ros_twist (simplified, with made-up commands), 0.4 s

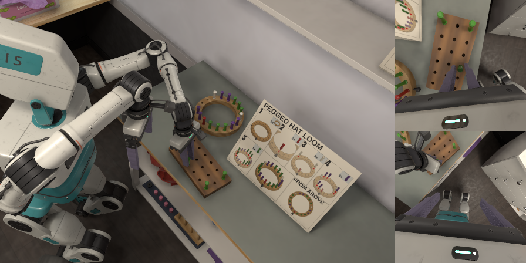R 372 -25 316, 0 0 -100, 0 -100 0, 128. L 500 131 56, 16 -6 -99, -38 -93 0, 27. Base. Camera 590 -592 1178, -6 61 -79, 98 19 8

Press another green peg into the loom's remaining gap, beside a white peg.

right_twist: {linear: {x: 0.000, y: 0.000, z: 0.000}, angular: {x: 0.00, y: 0.00, z: 0.00}}
right_gripper: {position: 0.128}
left_twist: {linear: {x: 0.001, y: 0.000, z: 0.001}, angular: {x: 0.00, y: 0.00, z: 0.00}}
left_gripper: {position: 0.002}
cmd_vel: {linear: {x: 0.000, y: 0.000}, angular: {z: 0.000}}
